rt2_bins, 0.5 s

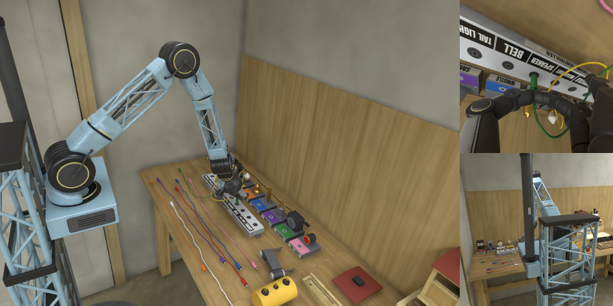R 734 69 78, 43 22 -88, -45 89 0, 0, tips 0 -14 159, 30 95 176, 0 3 160, -30 94 176. Base. Camera 112 -981 973, 42 77 -47, 89 -46 5

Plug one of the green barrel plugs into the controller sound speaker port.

0 126 128 126 118 149 127 255 128 128 128 128 128 128 128 128 128 128 128 128 128 128 128
